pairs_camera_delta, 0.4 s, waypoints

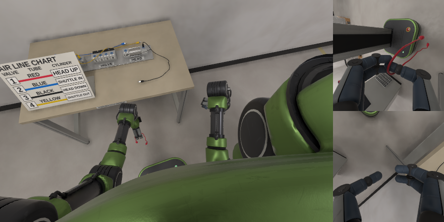R 240 -15 860, -15 17 97, -88 -46 -5, 25, tips 0 -21 130, 12 21 130, -12 20 130. L -165 161 953, 21 86 46, -25 -41 88, 0, tips 0 1 126, 12 -2 129, -12 -2 129. Base. Head -19 67. Camera 1768, 0 -40 -92

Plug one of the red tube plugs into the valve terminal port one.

R: position x=+0 y=-17 z=-38 rotation rx=+0.0 ry=+0.5 rz=-0.3 grip=+1 thumb thumb_x=+0 thumb_y=+0 thumb_z=+0 index index_x=+0 index_y=+0 index_z=+0 middle middle_x=+0 middle_y=+0 middle_z=+0 | L: position x=+0 y=-17 z=-39 rotation rx=+0.2 ry=+0.0 rz=+0.0 thumb thumb_x=+0 thumb_y=-9 thumb_z=-8 index index_x=+0 index_y=+9 index_z=-6 middle middle_x=+0 middle_y=+9 middle_z=-5
